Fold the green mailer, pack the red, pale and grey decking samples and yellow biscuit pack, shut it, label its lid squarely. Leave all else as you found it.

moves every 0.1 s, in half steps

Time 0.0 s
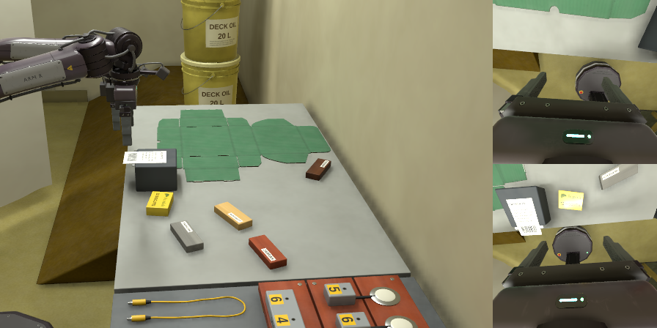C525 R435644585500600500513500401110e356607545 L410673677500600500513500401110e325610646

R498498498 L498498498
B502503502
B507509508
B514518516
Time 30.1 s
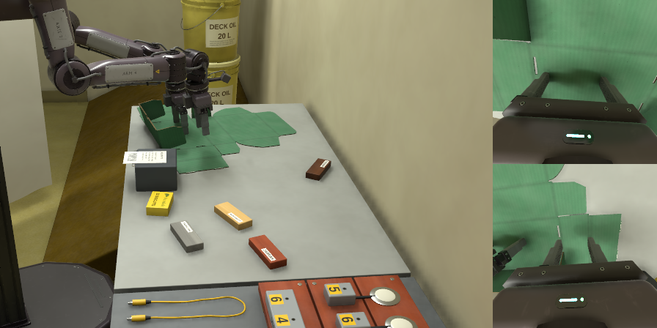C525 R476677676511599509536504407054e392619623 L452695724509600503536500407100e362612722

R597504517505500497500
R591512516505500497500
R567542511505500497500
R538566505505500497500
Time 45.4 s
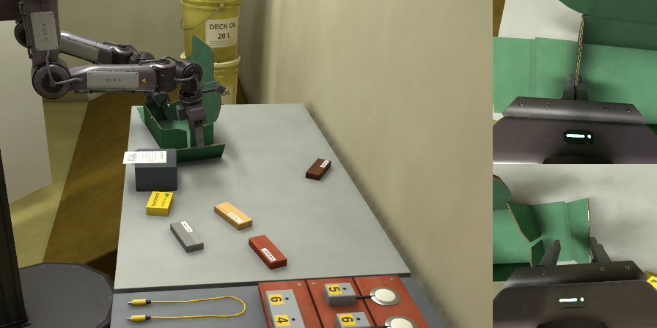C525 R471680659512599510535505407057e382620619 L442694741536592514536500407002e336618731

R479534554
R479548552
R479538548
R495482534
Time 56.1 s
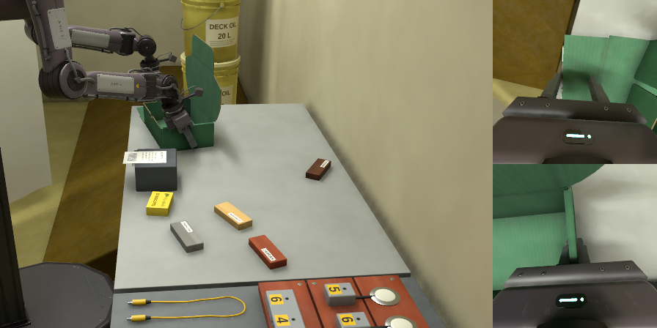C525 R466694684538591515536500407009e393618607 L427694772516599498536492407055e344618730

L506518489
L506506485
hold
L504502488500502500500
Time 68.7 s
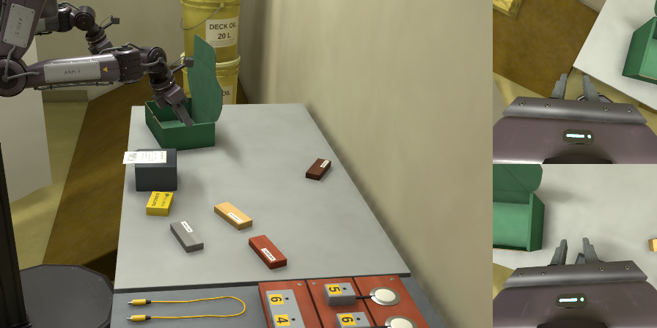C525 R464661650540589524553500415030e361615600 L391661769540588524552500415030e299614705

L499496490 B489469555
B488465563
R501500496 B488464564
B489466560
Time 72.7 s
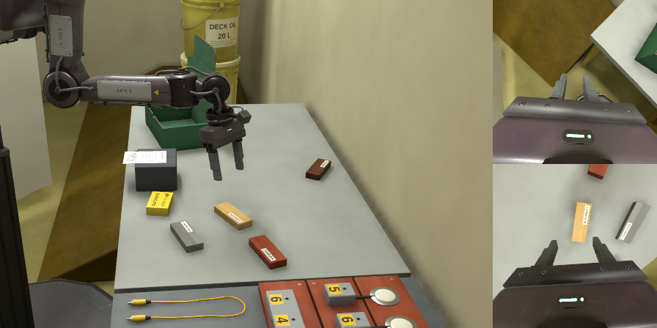C525 R496670585516598488432502427069e397620600 L365661755531588535574500433030e294614666

R512534455501534506500
R507550465499532506500
R503572480499520504500
R501584490
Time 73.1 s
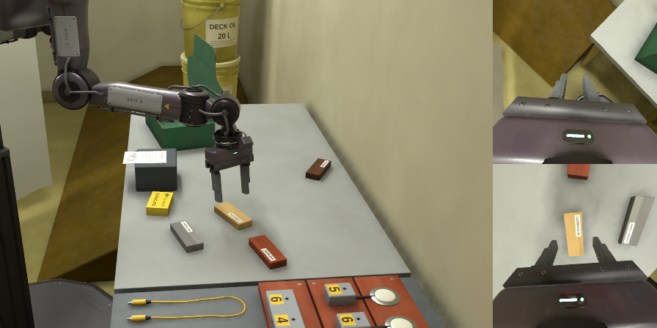C525 R498681578509599486419500441069e403620597 L366661755531588535574500433030e294614666

R500556498
R498518500
hold
hold
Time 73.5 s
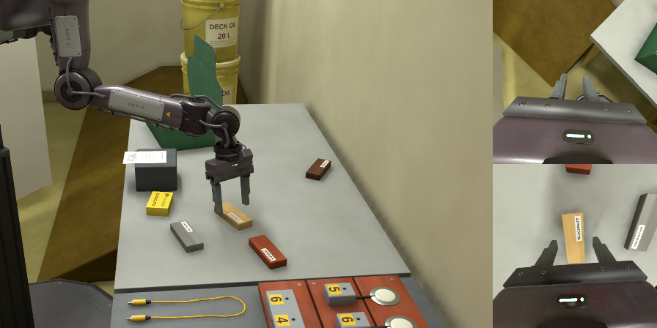C525 R498688578510599486419500441069e404619596 L366661755531588535574500433030e294614666

hold
hold
R498498502
hold
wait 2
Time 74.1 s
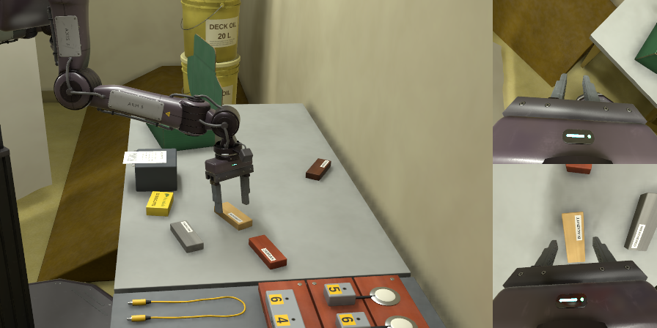C525 R498688578510599486419500441069e404619596 L366661755531588535574500433030e294614666

R498514500
R500530500500500500460
R500530500500500500460
R500522500500500498460
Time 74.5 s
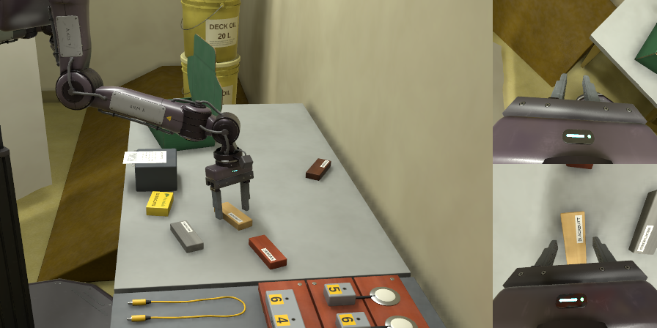C525 R498693578510599486419500441069e405619596 L366661755531588535574500433030e294614666

R498510500
R496502499500500500460
R496498499500500500460
R498498500500500500490
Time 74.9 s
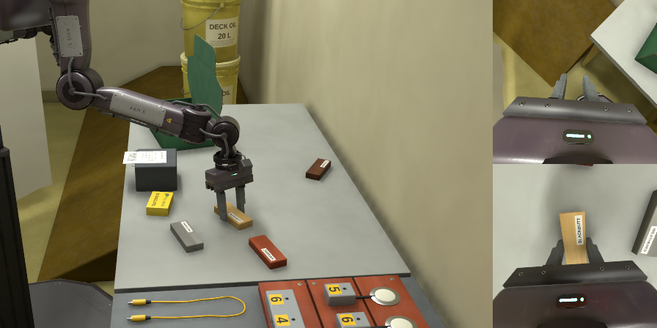C525 R498695578510599486419500441041e405619596 L366661755531588535574500433030e294614666

R498498500500500500490
R498498500500500500490
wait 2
R498454500500498500500
R498410500500496500500
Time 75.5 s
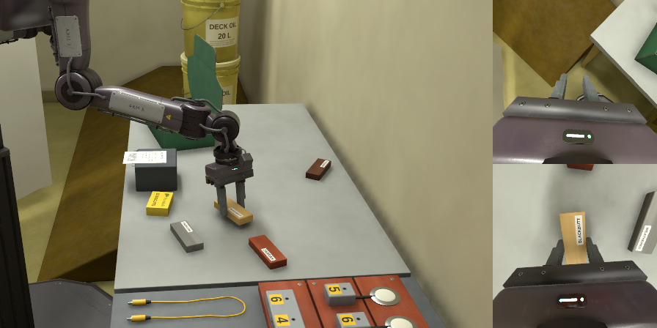C525 R498688578510599486420500440041e405619596 L366661755531588535574501433030e294614666

R497394504500488500500
R492400515500480500500
R484422544500478500500
R474450573500478500500
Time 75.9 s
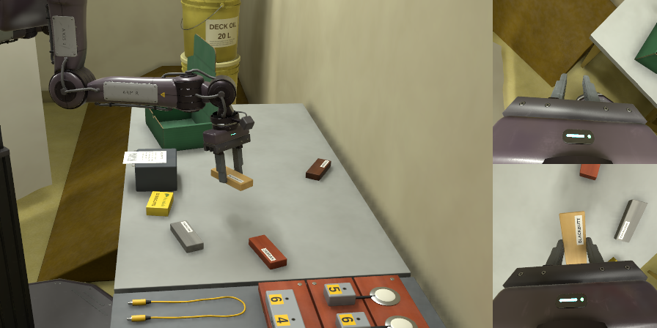C525 R496670585512599488429500429041e401620599 L366661755531588535574500433030e294614666

R468474588500476500500
R465490594500476500500
R463498596500476500500
R463500596500476500500
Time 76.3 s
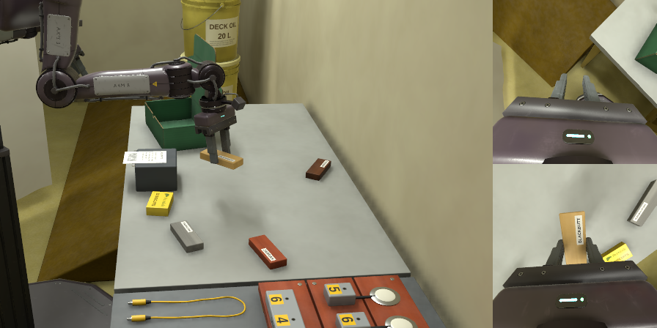C525 R489668606514598490443500417041e393619598 L365661755531588535574500433030e294614666

R465500596502476500500
R465500596502476500500
R464500598500476500500
R464498598500478500500
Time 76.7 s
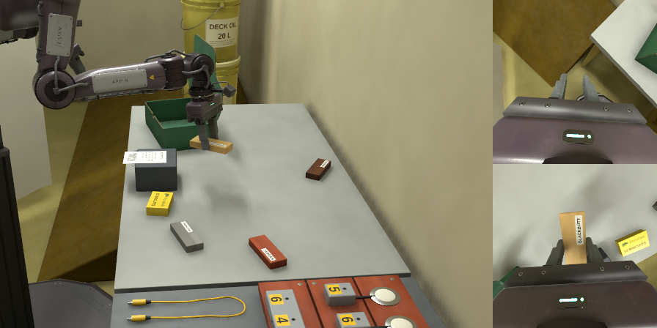C525 R481668628516598492460499409041e391618592 L365661755531588535574500433030e294614666

R465498596502478500500
R465498596502476500500
R465498596502476500500
R465498596500476500500
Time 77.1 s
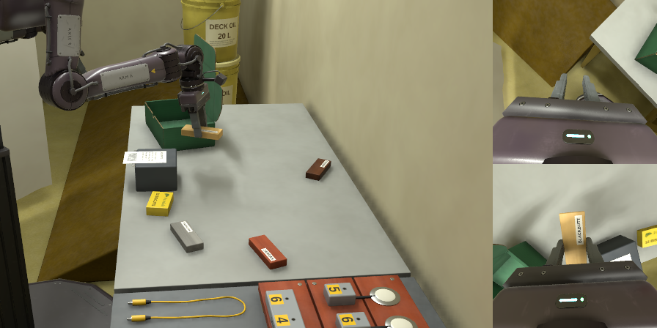C525 R474668650517598496476500403041e397618590 L365661755531588535574500433030e294614666

R465498596500476500500
R465498596502476500500
R465498596502476500500
R465498596500476500500
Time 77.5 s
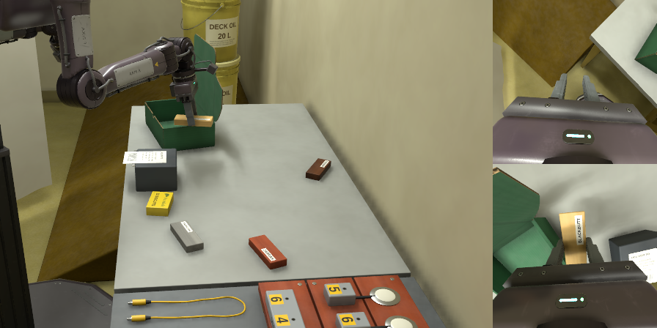C525 R466668671518598498495499400041e407619595 L365661755531588535574500433030e294614666

R465498596500476500500
R465498596502478500500
R463498596502478502500
R463498596502476502500
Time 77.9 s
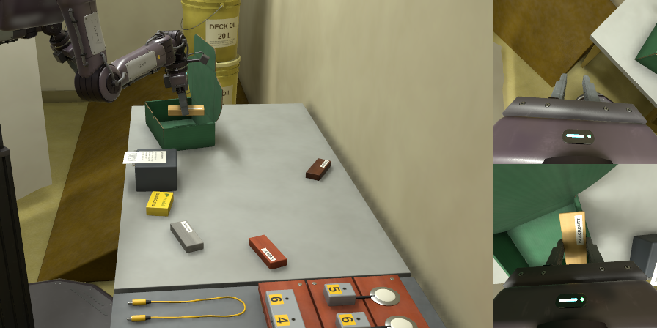C525 R458668693517599501512499401041e414619607 L365661755531588535574500433030e294614666

R465498596502476500500
R465498596502476500500
R465504594500476500500
R466516588500478500500
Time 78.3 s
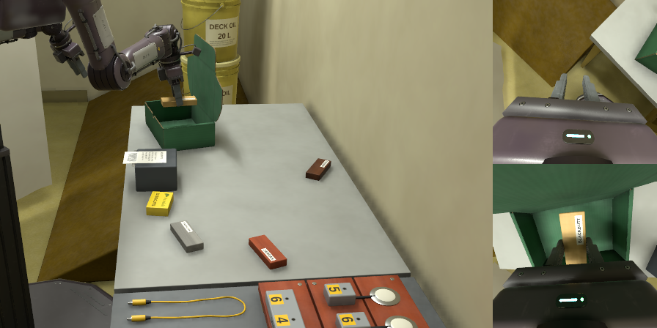C525 R451669715516599504530499405041e418617623 L365661755531588535574500433030e294614666

R473546567502484500500e518480557
R482576540502490500500
R494594515
R498594502502500500518
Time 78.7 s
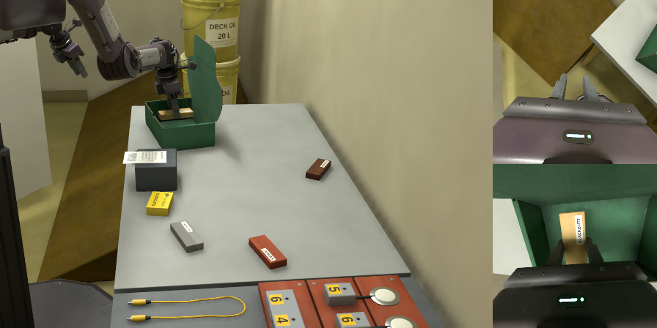C525 R448686723516599505536499407041e421613633 L365661755531588535574500433030e294614666

R501568494
R501538494
R501514496
R499504496
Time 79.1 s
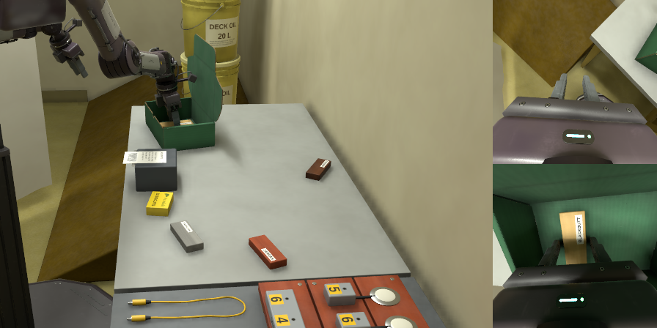C525 R448694723516599506536500407059e422612635 L365661755531588535574500433030e294614666

hold
hold
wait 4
R501498496
hold
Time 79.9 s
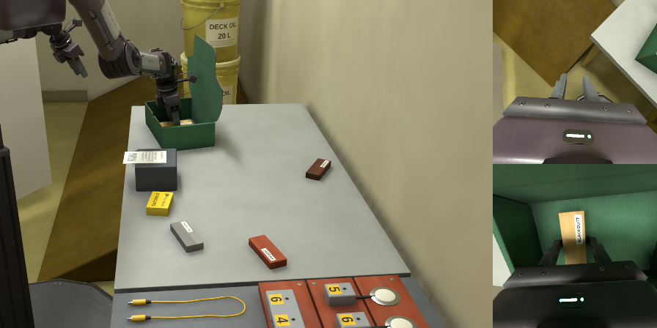C525 R448694723516599506536500407059e422612635 L365661755531588535574500433030e294614666

hold
hold
R500454498
R501410496500500500510
R504396484500506500500
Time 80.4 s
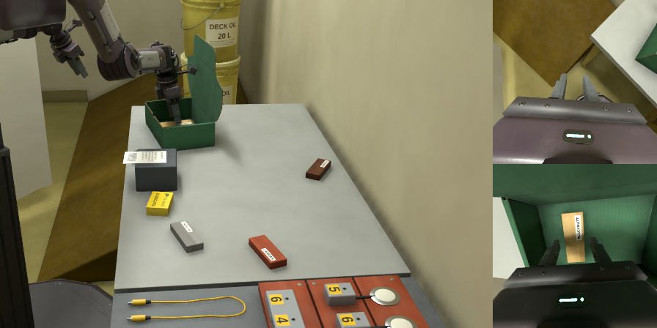C525 R448685723516598506536500407059e421613632 L365661755531588535574500433030e294614666

R510406469500514500500
R522432442500520500500
R534460416500522500500
R538482402500522500500
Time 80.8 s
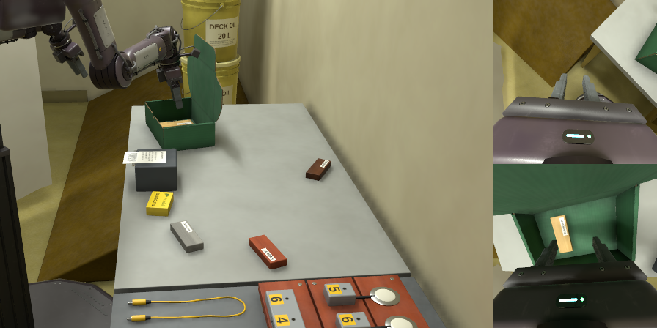C525 R452670711517598504524500403069e418617622 L365661755531588535574500433030e294614666

R538494398500522500500
R538500398498522500500
R538500400498522500500
R538500402500522500500
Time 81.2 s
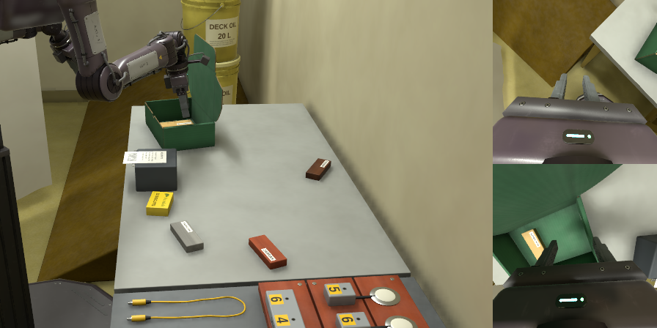C525 R461669689517599501507500400069e413619607 L365661755531588535574500433030e294614666

R538500402500522500500
R538500400498522500500
R538498400498522500500
R538498402500522500500
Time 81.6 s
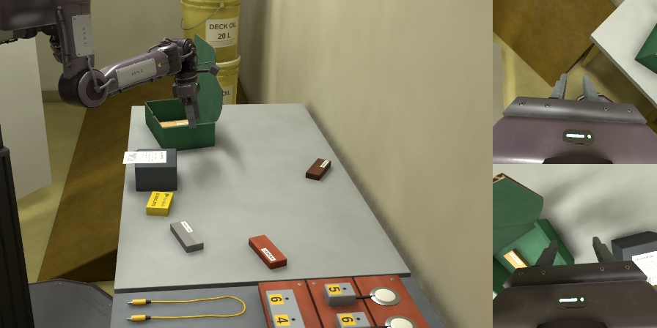C525 R469669667517599498490500400069e406619596 L365661755531588535574500433030e294614666

R538500402500522500500
R536500402498522498500
R536498402498522498500
R538498402500522500500
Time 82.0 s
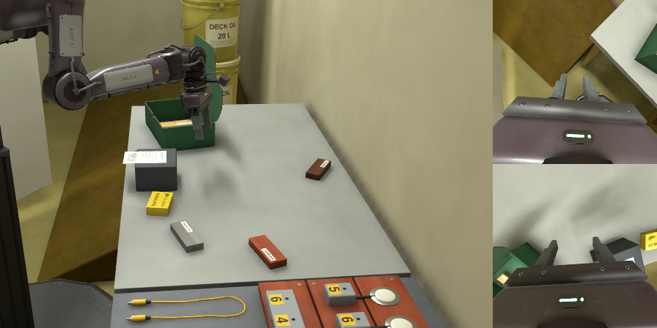C525 R478669646517598495474500404069e398619592 L365661755531588535574500433030e294614666

R538500402500522500500
R538500402500522500500
R536498402498522500500
R535498404498522500500
